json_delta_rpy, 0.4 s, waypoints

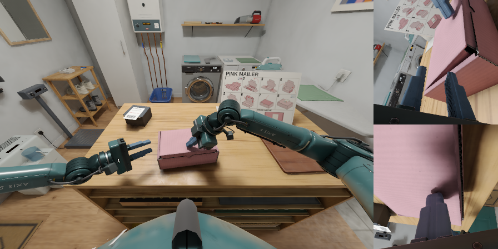R 444 -12 106, 15 52 -84, -96 -14 -26, 0. L 428 150 111, 58 -80 -16, -32 -4 -95, 26. Base. Head 0 40. Camera 114 0 485, 77 0 -64, 0 -100 0

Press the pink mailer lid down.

{"right": {"position": {"x": -2.8, "y": -1.5, "z": -18.1}, "rotation": {"roll": 0.0, "pitch": 0.2, "yaw": 0.0}}, "left": {"position": {"x": 0.1, "y": -0.1, "z": 0.0}, "rotation": {"roll": 0.1, "pitch": 0.0, "yaw": 0.0}}, "base": {"forward": 0.1, "left": 0.0, "turn_left": 0.0}}
